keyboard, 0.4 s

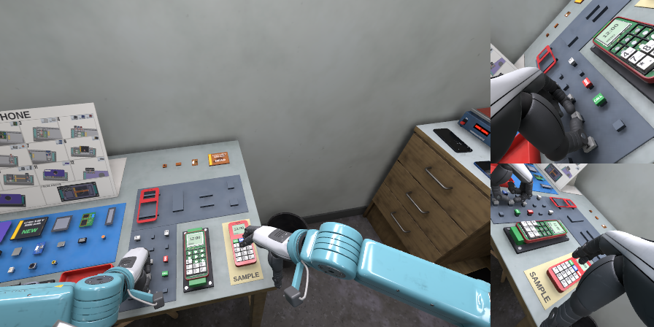R 34 547 229, -17 98 -7, -63 -6 77, 96, tips 15 -12 123, 21 106 124, 4 106 125. L -244 623 222, 0 100 1, 20 1 -98, 3, tips 18 -33 107, 18 -58 108, 7 -44 71. Base. Camera 1455, 0 71 71, 100 0 0

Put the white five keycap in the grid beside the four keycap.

L> d7 r19 w2 k1 e7 l1 x3 middle 0 0 -4
